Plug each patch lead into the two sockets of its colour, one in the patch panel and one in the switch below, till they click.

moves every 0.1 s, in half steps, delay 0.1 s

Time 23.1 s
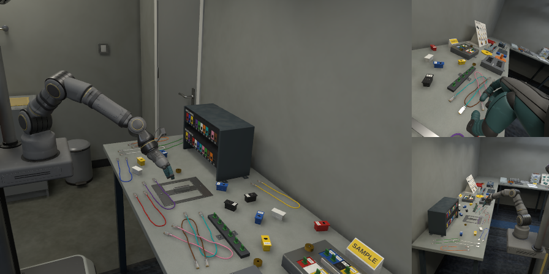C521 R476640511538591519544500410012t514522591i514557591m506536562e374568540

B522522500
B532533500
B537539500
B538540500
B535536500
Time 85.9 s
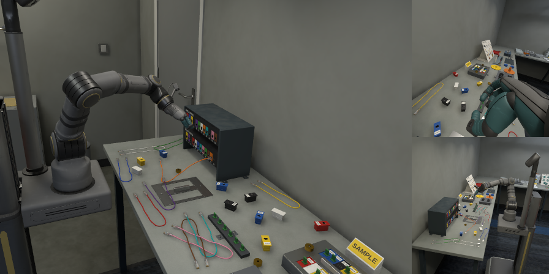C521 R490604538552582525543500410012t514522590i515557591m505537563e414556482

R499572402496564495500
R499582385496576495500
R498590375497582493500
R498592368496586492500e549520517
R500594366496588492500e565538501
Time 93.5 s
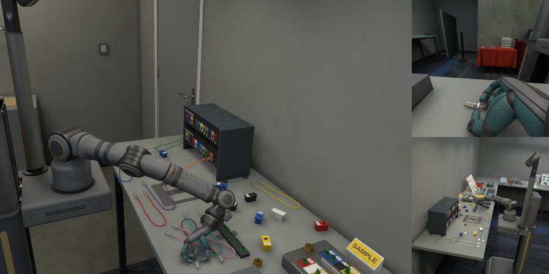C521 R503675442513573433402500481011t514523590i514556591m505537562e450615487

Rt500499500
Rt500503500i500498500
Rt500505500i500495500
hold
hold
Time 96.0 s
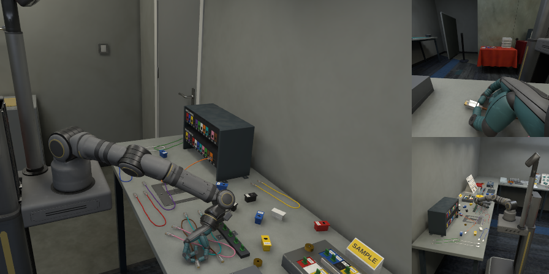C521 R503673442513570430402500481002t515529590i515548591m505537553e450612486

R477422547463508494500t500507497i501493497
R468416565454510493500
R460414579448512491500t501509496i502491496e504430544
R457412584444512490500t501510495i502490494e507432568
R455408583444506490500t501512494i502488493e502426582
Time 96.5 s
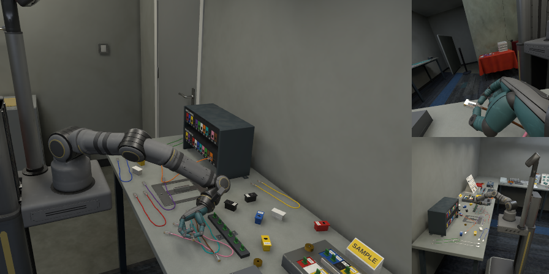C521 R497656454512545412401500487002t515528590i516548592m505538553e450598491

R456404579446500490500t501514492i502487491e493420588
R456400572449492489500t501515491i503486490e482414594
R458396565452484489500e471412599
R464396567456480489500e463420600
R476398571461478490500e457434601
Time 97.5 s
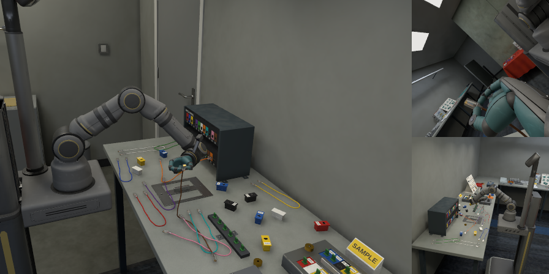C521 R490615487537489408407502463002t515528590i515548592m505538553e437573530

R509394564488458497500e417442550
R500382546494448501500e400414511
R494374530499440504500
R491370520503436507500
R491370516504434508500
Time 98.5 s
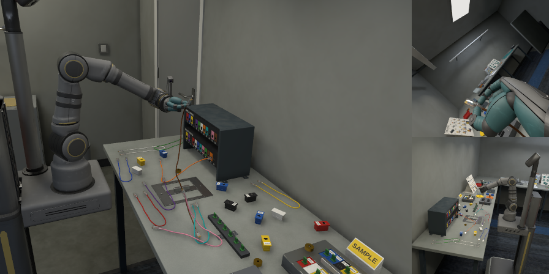C521 R490567501592492461461501408002t515528590i515548592m505538553e396546513

R496414509502458504500
R498446506502474501500
R501472503500486500500
hold
Rt501511495i502490494
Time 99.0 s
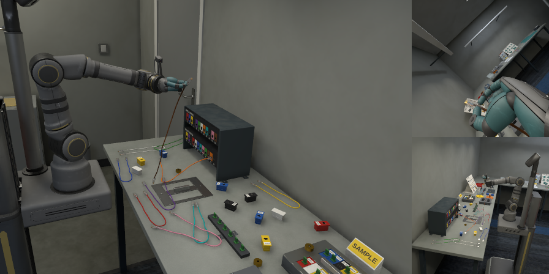C521 R490553504599495484485502401002t515528590i515548592m505538553e383546496

Rt501507497i501493496m500500499
hold
hold
hold
R504500501
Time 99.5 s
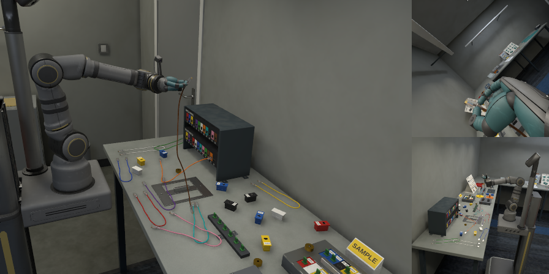C521 R490553504599495485485502401002t515528591i515548592m505538552e382546496

hold
hold
R503502499
hold
hold
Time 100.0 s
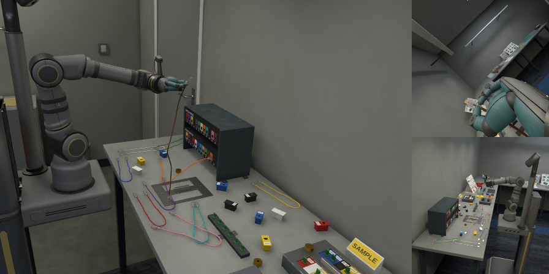C521 R490553504599495485485502401002t515528591i515548592m505538552e383546496

hold
hold
hold
hold
hold
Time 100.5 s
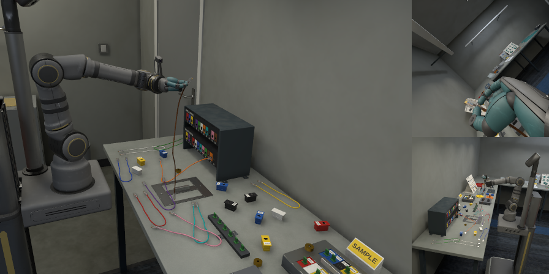C521 R490554504599495485485502401002t515528591i515548592m505538552e383546496

hold
hold
hold
hold
hold
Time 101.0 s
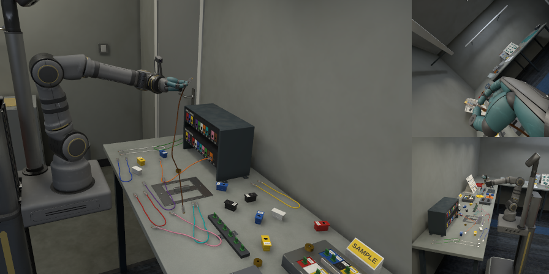C521 R490554504599495485485502401002t515528591i515548592m505538552e383546496

hold
hold
hold
hold
hold
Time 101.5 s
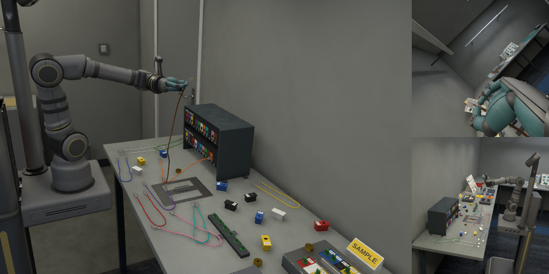C521 R490554504599495485485502401002t515528591i515548592m505538552e383546496

hold
hold
hold
hold
hold
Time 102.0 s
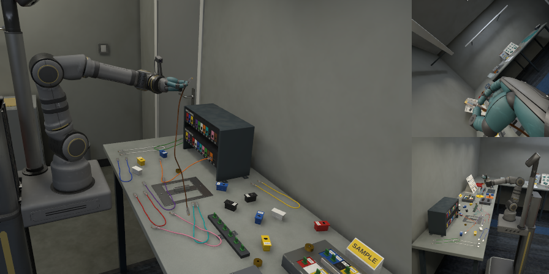C521 R490554504599495485485502401002t515528591i515548592m505538552e383546496

hold
hold
hold
hold
hold
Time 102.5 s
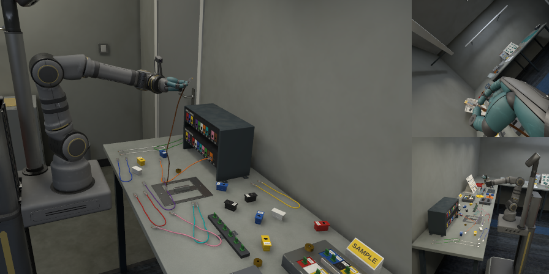C521 R490554504599495485485502401002t515528591i515548592m505538552e383546496

hold
hold
hold
hold
hold
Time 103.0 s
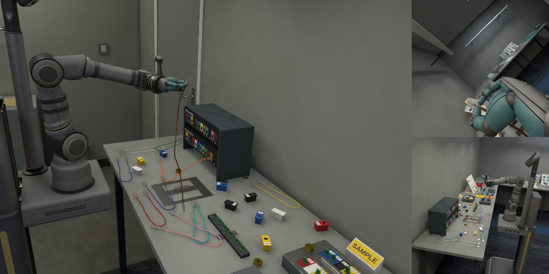C521 R490554504599495485485502401002t515528591i515548592m505538552e383546496

hold
hold
hold
hold
hold
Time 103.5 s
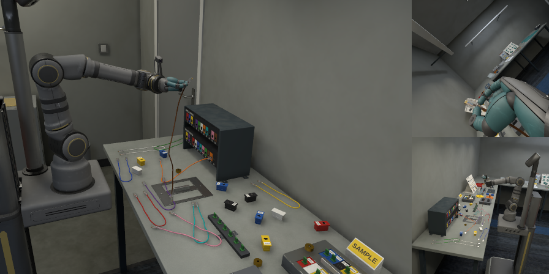C521 R490554504599495485485502401002t515528591i515548592m505538552e383546496

hold
hold
hold
hold
hold
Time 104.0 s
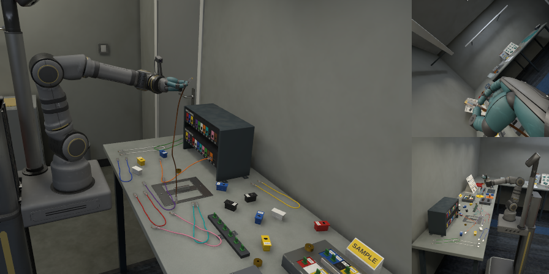C521 R490554504599495485485502401002t515528591i515548592m505538552e383546496

hold
hold
hold
hold
hold
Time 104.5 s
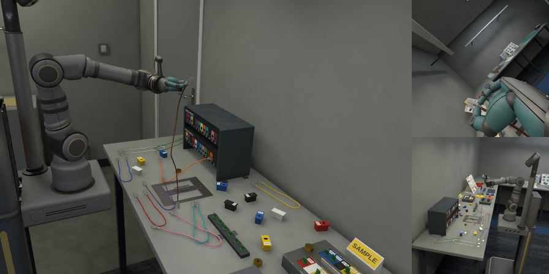C521 R490554504599495485485502401002t515528591i515548592m505538552e383546496

hold
hold
hold
hold
hold
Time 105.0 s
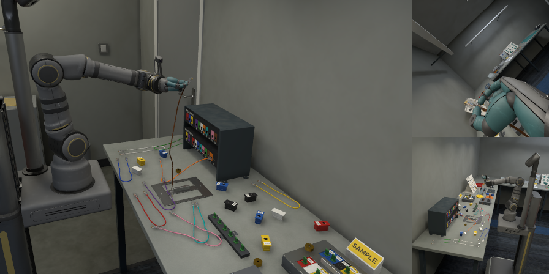C521 R490554504599495485485502401002t515528591i515548592m505538552e383546496

hold
hold
hold
hold
R500498529501494503500
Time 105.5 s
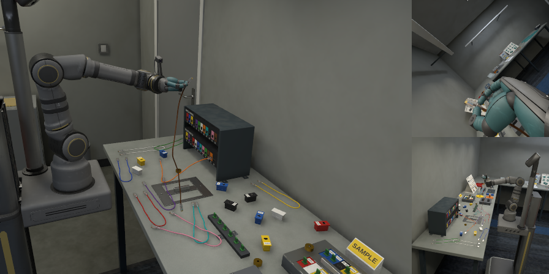C521 R490554504599495485485502401002t515528591i515548592m505538552e383546496

R496498558501488503500
R493498588499482504500
R492500604499480504500
R491500622498476503500
R489500640498472506500
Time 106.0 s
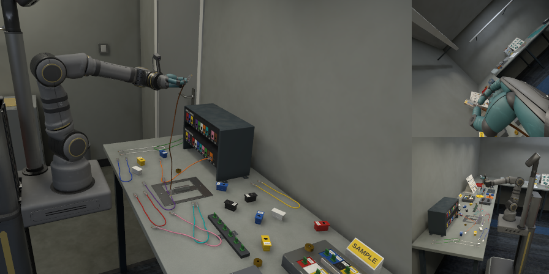C521 R489553520600497496496501400002t515528591i515548592m505538552e385546499

R487500656498468506500
R486500670497464508500
R485500681497462508500
R484498686497462508500
R485498681498464506500t501508496i502492494m500500501
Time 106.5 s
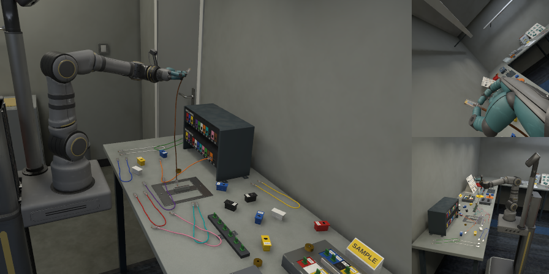C521 R485553555598502519519500402002t515528591i515548592m505538552e390545509

R487498668498466506500t501510495i502490493
R489500647498468506500t502512494i503489492
R492500625499472504500t502513493i503488492
R493500602499478504500t502515492i503486491
R493504580499482502500i503486490
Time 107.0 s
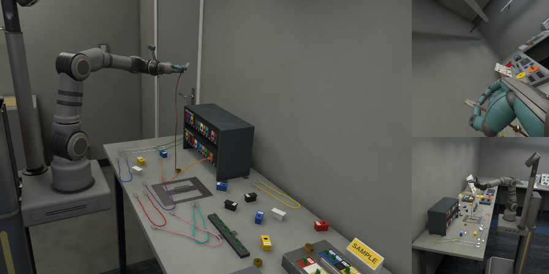C521 R483553586592506539539500408002t515528590i515548591m505538553e395547522

R497524554499488502500t501511494i502489493
R498552528499492502500t500507497i501493496m500500499
R502588504t501506497
R503616485500496500500
R505634467499498502500
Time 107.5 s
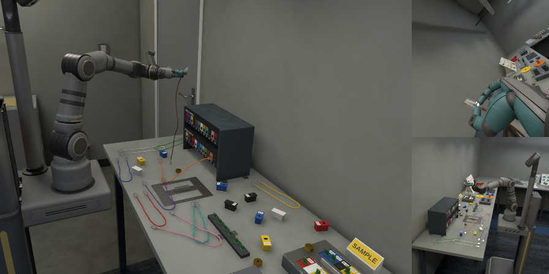C521 R482565592589507544544500410002t515528590i515548591m505538552e396548526

R506638453499502504500
R500638447498510511500t501509496i502492495m500500501
R495638448498518518500t501510495i502491494
R486640454494530527500t501512494i502489493
R481646460491538535500t501513493i502488492
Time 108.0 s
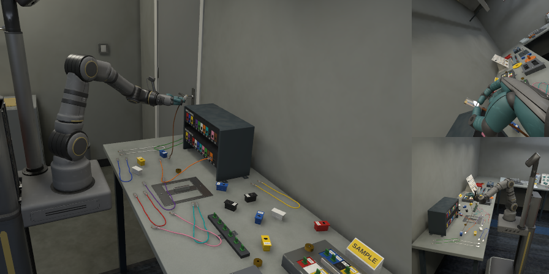C521 R481594583592514537537502407002t515528590i516548591m505538553e399549530

R479644464489544541500t502515492i502486490
R481642468489544541500
R493640475490540539500
R508636488490534536500e541560572
R531628504491522530500
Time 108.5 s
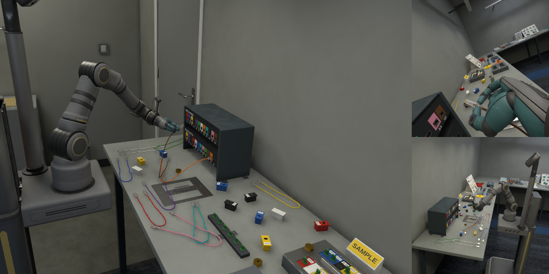C521 R479623576591541509509501400002t515528590i516548591m505538553e406558544

R550618520491510523500
R563610529493502517500
R571604534494498515500
R574600534495496514500
R571594534497494512500
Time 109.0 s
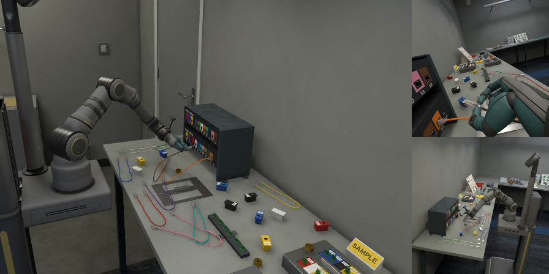C521 R490647582585553502505496400002t515528590i516548591m505538553e416575556

R557574527496494509500
R540552520498496506500
R522528510
R511512502501498503500t502514493i502487491
Rt501509496i501491495m500500499
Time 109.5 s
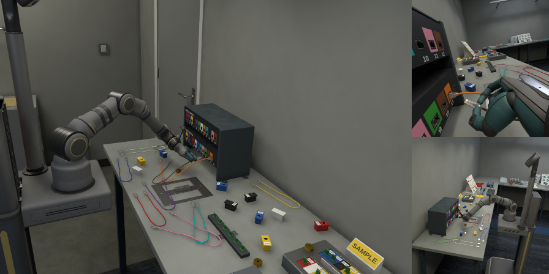C521 R498658586582557503507494400002t515528590i516548591m505538553e422587559

Rt501506497i500493496
Ri501493496
hold
Rt501507497
hold
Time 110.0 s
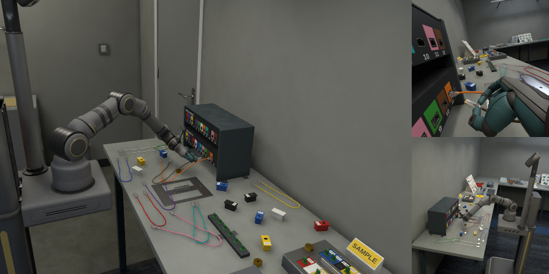C521 R498658586582557503508495400002t516528590i516548591m505538552e422587559

R498496499
hold
hold
R501498498
hold
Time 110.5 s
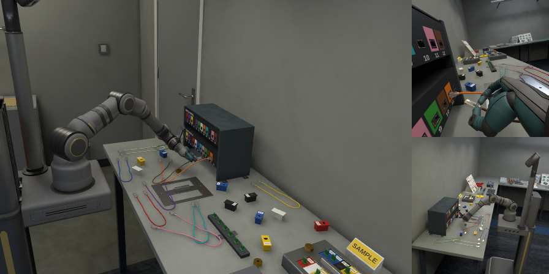C521 R498657586582557503508495400002t516528590i516548591m505538552e422586559

hold
hold
R515500506501498498500
R531500512501496498500
R540500516503494499500
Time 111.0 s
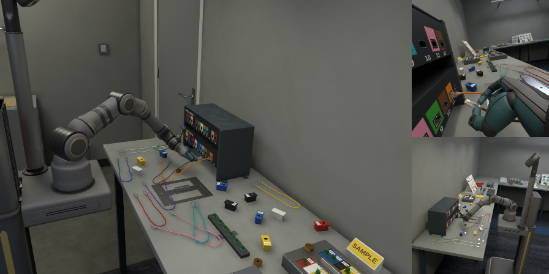C521 R500657587582557504508495400002t516528590i516548591m505538552e422587559

R542498517503494499500
R531498514
R522498510
hold
R507500500
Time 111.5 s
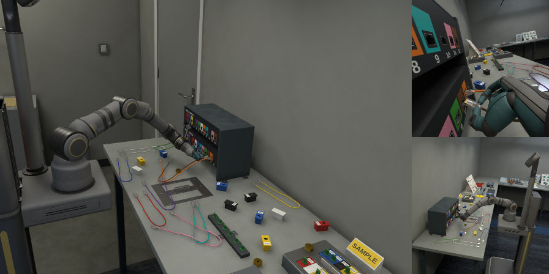C521 R506657590582557507511496401002t516528590i516548591m505538552e425591559

R504500498499498512500
R504498498496496524500
R501494498495496535500t500508496m500500501
R500492500493496542500
R501490498492490540500
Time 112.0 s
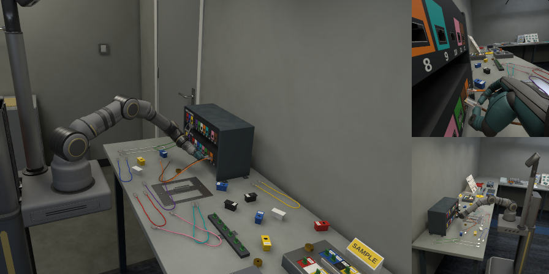C521 R506657590572569506513495401002t516528590i516548591m505538553e427590557

R501490498492480536500
R501490498492472529500
R503488499494472523500
R504490501498488506500
R504492501502504494500
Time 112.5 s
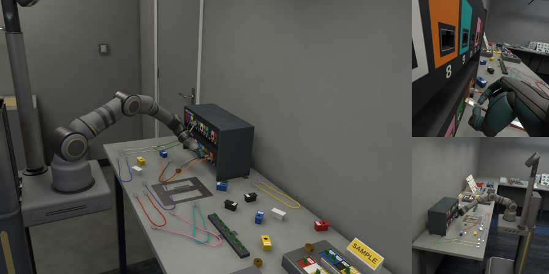C521 R505656590556582512528494404002t515528590i516548591m505538553e429584553

R504494501502504494500t500510496i501491496
R506496499498494503500t501511495i502490495
R505496496497482512500t501510495
R503498495493474517500t501507496i502492495
R503498495493470517500
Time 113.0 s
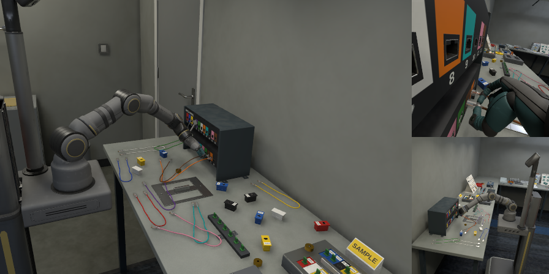C521 R506655590554583514533494406001t515529590i517548592m505538553e429583552

R505498496493470517500t500507497
R506498495495478511500
hold
R506502499501502498500t501509496i501491495
R506504499506510492500t501511494i501490494
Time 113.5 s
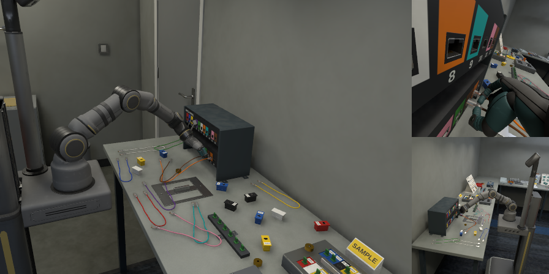C521 R506655589546587517546494411002t515528591i516548592m505538553e429579549

R507502500t501513494i501488493
R508500498t502514493i502487492
R507500497501504498500t502516491i502486490
Ri502485489
hold
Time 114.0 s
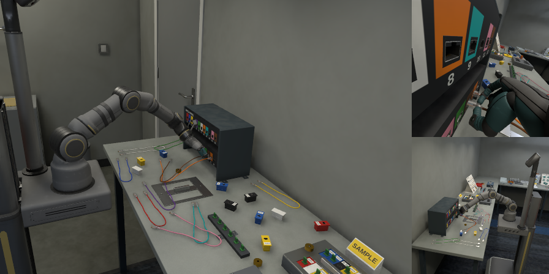C521 R507655589549585517541494409002t515529591i516548592m505538553e429580550

hold
hold
R506502499494504491500t503514492i503486491
R506504499489508485500t503512494i502489493
R506504499486512478500t503510495i502491494
R507502500487510477500t502508496i501492495
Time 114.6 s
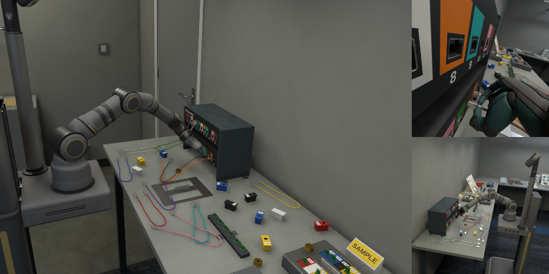C521 R507655589554583513539489409002t515529590i516548592m505538553e428583552

R509500501491508482500t502507497
Rt502506498i500493496
Rt503506499i501494497
R506498499t503505499
Ri501495497
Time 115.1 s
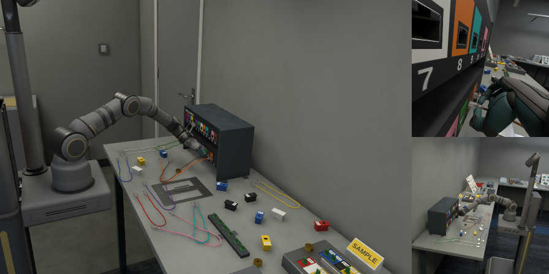C521 R508655590561579506534481408002t514528590i515548592m505538553e428586555

hold
hold
Rt502506498i501494497m500500501
Rt503511495i502490494
R508500498502500497500t503517491i503485490
R510500500503500492500t504517491
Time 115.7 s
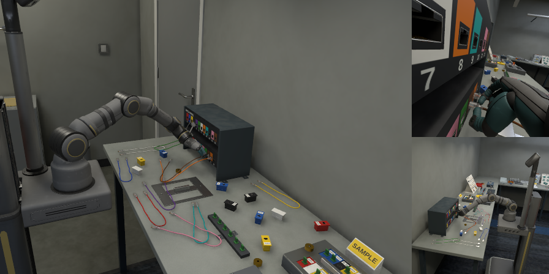C521 R508655590562578506534481408002t514528590i515548592m505538554e428587555

R512500501505500489500m500500499
R515500503503502488500
R515502503506502487500
R515502503505502489500
R513502502504500491500
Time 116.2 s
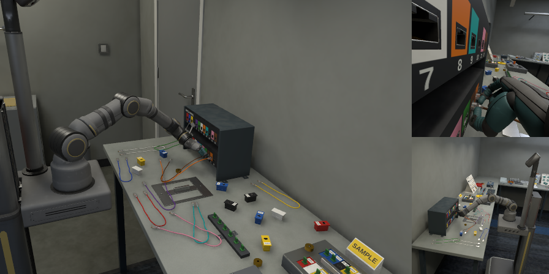C521 R509655590567574509532482407002t514529590i516548592m505538553e427587556

hold
hold
hold
hold
R505500496496500509500
R499498494493500517500
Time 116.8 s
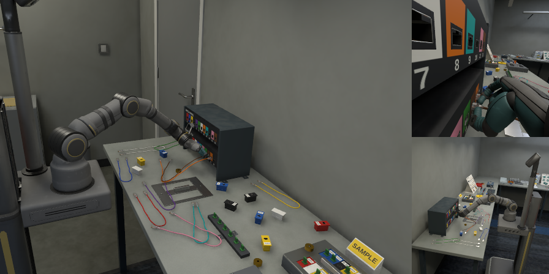C521 R509655590569572509532482407002t514529590i516548592m505538553e427588556

R497498493e497494501
R497498493496502509500e496498502
hold
hold
hold
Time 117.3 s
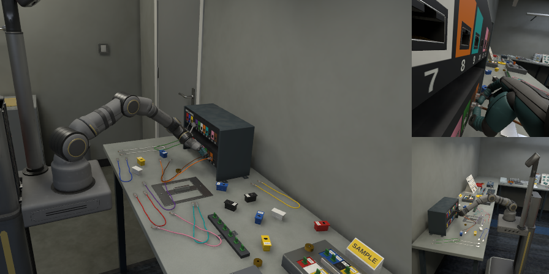C521 R509655590563578507533481408002t516528591i516548592m505538553e427587556

R501498496499500497500
R502498497501500496500t503513493i502488492
Rt501505498i500496498
Rt500499500i500501500
Rt500499500
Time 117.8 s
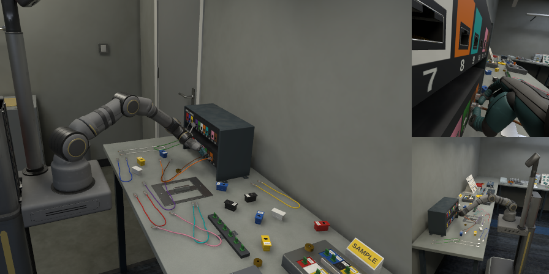C521 R509655590564577507533481408003t515528591i515548592m505538553e427587556

Rt500498500i500502500
Rt500497500i500503500
Rt500495501i500504500
Rt500496500
Rt500499500i500503500m500499504
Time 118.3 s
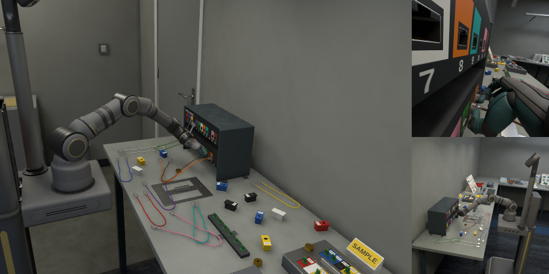C521 R509655590564576507533481408010t515523591i516552592m505538553e427587556

Rt500501500i499503500
Rt500502500
Ri499502500m500500501
Ri500502500
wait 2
R492484497
R480468494t500497500i500503500m500500501
